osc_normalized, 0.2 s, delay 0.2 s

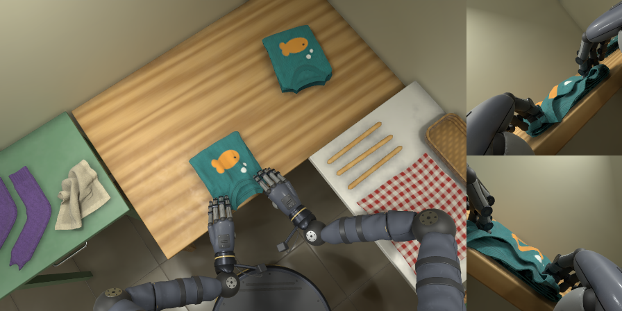R 520 56 794, 55 42 -72, 57 44 69, 58, tips 15 13 125, 21 87 126, 4 86 125, -12 84 122, -27 86 109. L 441 175 787, 69 4 -72, -72 -5 -69, 82, tips 15 0 125, 21 -96 126, 4 -97 125, -12 -95 122, -28 -96 107. Base. Camera 297 162 1990, 26 -1 -96, -3 -100 0

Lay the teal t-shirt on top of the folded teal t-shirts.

[-0.010, -0.005, 0.013, 0.000, 0.000, 0.000, -0.12, 0.000, 0.015, 0.000, -0.004, -0.009, 0.000, 0.001, -0.009, 0.000, 0.000, -0.016, 0.000, 0.000, -0.010, 0.000, -0.005, -0.009, 0.012, 0.000, 0.000, 0.000, -0.51, 0.000, 0.025, -0.006, 0.000, -0.011, -0.004, 0.000, 0.014, 0.000, 0.000, 0.019, 0.000, 0.000, 0.014, 0.002, 0.000, 0.000, 0.000]
